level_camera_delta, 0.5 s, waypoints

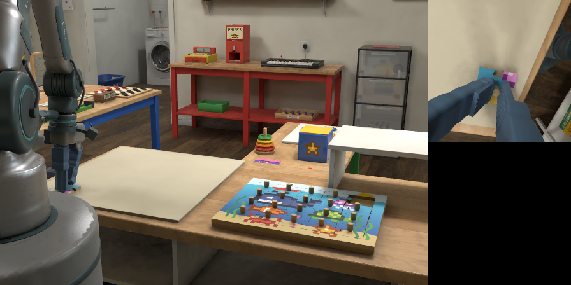R -370 433 1163, -5 99 -13, -34 -14 -93, 9. Base. Camera 461, 0 27 96, 100 0 0

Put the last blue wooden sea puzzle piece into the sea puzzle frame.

R530465496499500500491 B501501500
